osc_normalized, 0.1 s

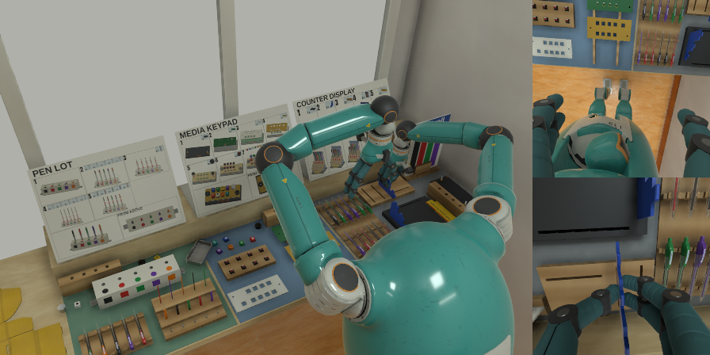R 549 -370 96, 8 7 -99, 1 100 7, 0, tips 0 -8 144, 12 7 146, -12 7 146. L 299 -57 392, 0 0 -100, 0 -100 0, 126, tips 0 75 145, 12 -74 147, -12 -74 147. Base. Camera -497 682 1259, 69 -36 -63, -46 -89 0

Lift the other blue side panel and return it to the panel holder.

[0.086, 0.086, -0.020, 0.000, 0.000, 0.000, 1.00, 0.000, -0.007, 0.006, 0.000, 0.000, 0.000, 0.000, 0.000, 0.000, 0.000, 0.000, 0.000, 0.000, 0.000, 0.000, -1.00, 0.000, 0.000, 0.000, 0.000, 0.000, 0.000, 0.000, 0.000, 0.000, 0.000, 0.000, 0.000]
